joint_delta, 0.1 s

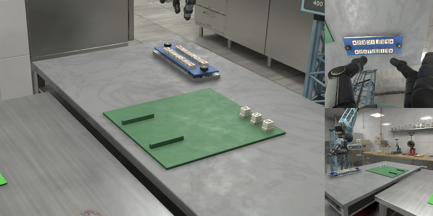R joints 20 36 -43 116 36 42 32, 402 -471 208, 0 -1 -100, -46 -89 1, 64, tips 0 -45 176, 30 123 159, 0 42 178, -30 123 159. Torso joints 654. Camera 1883 733 702, -68 -60 -42, -66 75 2

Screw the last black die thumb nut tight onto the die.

R483481503512486501491501t500499500i500503497m500500500r500503497
